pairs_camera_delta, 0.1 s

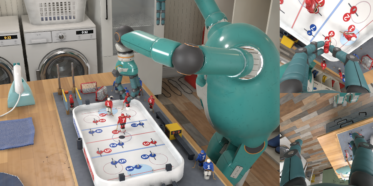R 97 -370 1726, -2 90 43, 2 43 -90, 126, tips 0 -75 146, 12 74 147, -12 74 147. L -46 11 1323, 3 91 41, -84 -20 51, 9, tips 0 14 145, 12 -13 147, -12 -13 146. Base. Camera 718, 1 -90 -43

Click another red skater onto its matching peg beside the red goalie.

R: position x=+0 y=+0 z=+0 | L: position x=+0 y=+9 z=+4 rotation rx=-0.1 ry=-0.1 rz=-0.2 grip=-9 thumb thumb_x=+0 thumb_y=-10 thumb_z=-4 index index_x=+0 index_y=+8 index_z=-3 middle middle_x=+0 middle_y=+7 middle_z=-2
